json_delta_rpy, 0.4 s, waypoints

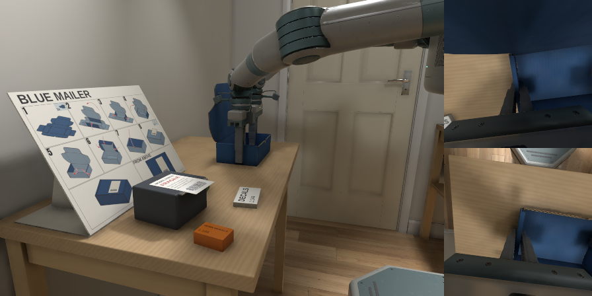R 684 -122 781, 0 -2 -100, 2 100 -2, 14. L 682 93 782, 0 1 -100, -3 -100 -1, 9. Base. Camera 441 1036 1055, 30 -92 -24, -95 -31 0

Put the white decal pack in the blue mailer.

{"right": {"position": {"x": -1.3, "y": 1.2, "z": 0.8}, "rotation": {"roll": -1.0, "pitch": 0.2, "yaw": 0.9}, "grip": 0.28}, "left": {"position": {"x": 1.4, "y": -0.5, "z": -0.6}, "rotation": {"roll": -0.4, "pitch": -0.1, "yaw": 0.4}, "grip": 0.33}, "base": {"forward": 0.1, "left": -0.2, "turn_left": 0.0}}
